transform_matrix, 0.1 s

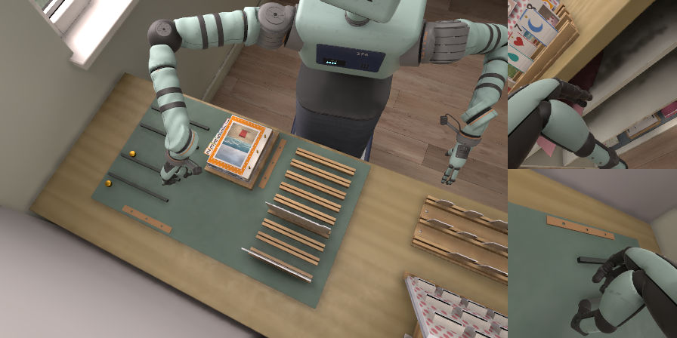R 565 -425 842, -7 14 -99, 58 -80 -16, 17, tips 14 18 90, 14 59 91, 5 36 63. L 287 383 720, -1 0 -100, -100 0 1, 81, tips 13 10 103, 18 -89 104, 3 -90 105. Base. Camera 839 -5 1832, -34 -19 -92, -26 96 -10
right matrix: 0.810 0.582 -0.073 0.565 0.586 -0.798 0.142 -0.425 0.025 -0.158 -0.987 0.842; gripper: 0.017; thumb: 0.014 0.018 0.090; index: 0.014 0.059 0.091; middle: 0.005 0.036 0.063
left matrix: 0.001 -1.000 -0.006 0.287 -1.000 -0.001 -0.003 0.383 0.003 0.006 -1.000 0.720; gripper: 0.081; thumb: 0.013 0.010 0.103; index: 0.018 -0.089 0.104; middle: 0.003 -0.090 0.105
base: 0.000 0.000 0.000

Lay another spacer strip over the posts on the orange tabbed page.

right matrix: 0.702 0.709 -0.073 0.592 0.713 -0.696 0.088 -0.432 0.012 -0.114 -0.993 0.838; thumb: 0.014 0.019 0.091; index: 0.014 0.060 0.091; middle: 0.005 0.037 0.063
left matrix: 0.001 -1.000 -0.005 0.287 -1.000 -0.001 -0.003 0.383 0.003 0.005 -1.000 0.720
